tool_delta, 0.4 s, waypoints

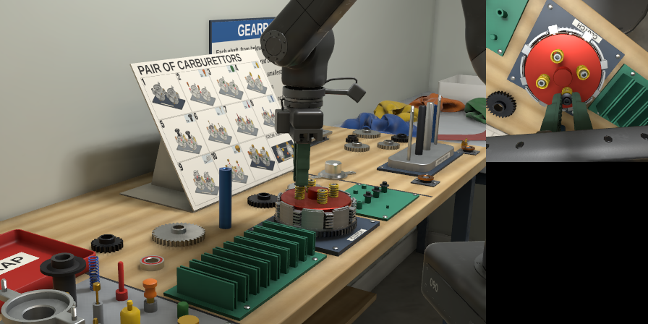R 101 301 1047, 0 100 0, 8 0 -100, 14. Base. Camera 394, 0 26 97, 100 -1 0

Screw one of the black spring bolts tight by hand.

R499500500500500389500 B500500500
